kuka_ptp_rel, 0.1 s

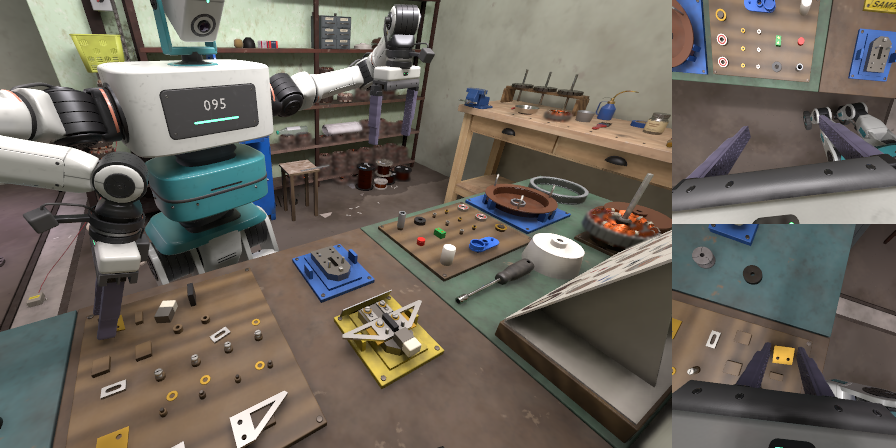R joints 116 56 -126 133 -90 91 -13, 305 -317 26, -9 -35 -93, -99 9 6, 48. L joints 146 83 -113 116 -69 115 -143, 315 400 219, 0 0 -100, 0 -100 0, 128. Torso joints 335. Base. Camera 832 -282 444, -62 59 -52, 68 74 2

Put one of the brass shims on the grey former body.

R: PTP_REL {A1 -0.12, A2 0.16, A3 -0.15, A4 -0.04, A5 -0.28, A6 -0.10, A7 -0.12}
L: PTP_REL {A1 0.02, A2 -0.03, A3 0.02, A4 0.04, A5 0.04, A6 0.01, A7 0.06}
